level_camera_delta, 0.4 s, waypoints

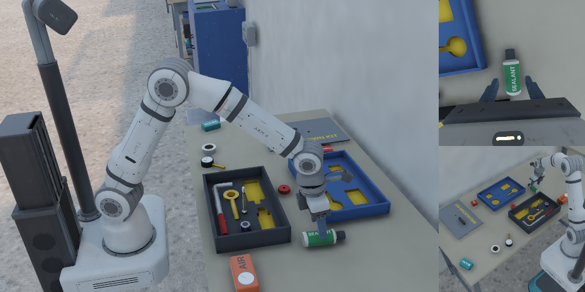R 215 749 852, 17 99 1, 9 0 -100, 58. Base. Camera 813, -3 49 87, 100 7 0

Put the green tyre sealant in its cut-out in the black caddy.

R506532500500499500500 B500500500
